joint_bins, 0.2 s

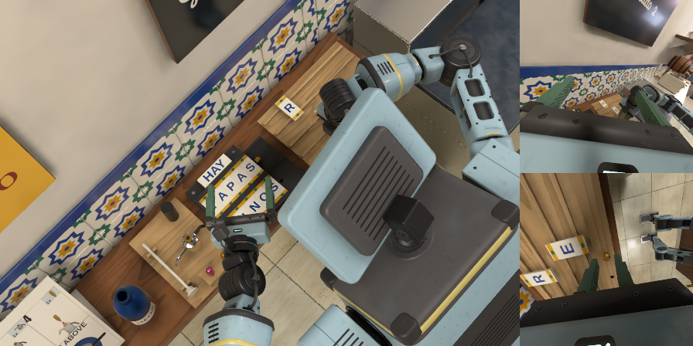R joints 105 42 -75 113 -95 100 160, 460 -181 56, 0 0 -100, -100 0 0, 28. L joints 35 128 19 139 0 -7 -38, 429 152 405, 72 -68 -12, -68 -73 10, 110. Torso joints 408. Base. Camera -101 394 1887, 33 -18 -93, -72 -69 -12

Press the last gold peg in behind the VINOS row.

125 128 127 127 126 126 126 66 128 128 128 128 128 128 128 255 128 128 128 128
